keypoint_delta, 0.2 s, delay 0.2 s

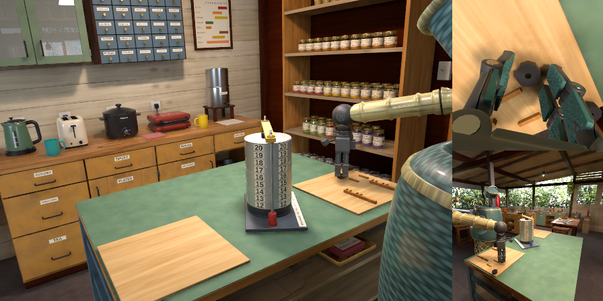R 451 482 1307, 0 100 0, 30 0 95, 44. Camera 529, -2 27 96, 100 6 0

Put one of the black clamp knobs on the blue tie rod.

R501514500499501500499501500
